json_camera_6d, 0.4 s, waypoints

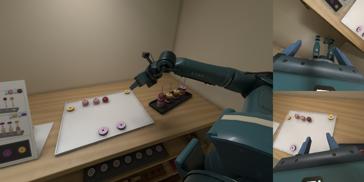R 0 -28 570, -52 36 78, 68 -38 63, 52. L -363 79 109, 0 86 51, 75 -34 56, 110. Base. Head -41 31. Camera 447, 0 -86 -51
{"right": {"position": [0.000, -0.028, 0.570], "rotation": [-0.519, -0.853, 0.052, 0.682, -0.377, 0.626], "gripper": 0.052}, "left": {"position": [-0.363, 0.079, 0.109], "rotation": [-0.657, -0.389, 0.646, 0.754, -0.337, 0.563], "gripper": 0.110}, "base": [0.000, 0.000, 0.000], "head": [-0.715, 0.540]}

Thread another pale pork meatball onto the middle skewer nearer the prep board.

{"right": {"position": [-0.143, -0.024, 0.604], "rotation": [-0.570, -0.822, -0.008, 0.590, -0.416, 0.692], "gripper": 0.052}, "left": {"position": [-0.363, 0.078, 0.109], "rotation": [-0.657, -0.388, 0.647, 0.754, -0.338, 0.563], "gripper": 0.110}, "base": [0.000, 0.000, 0.000], "head": [-0.714, 0.540]}
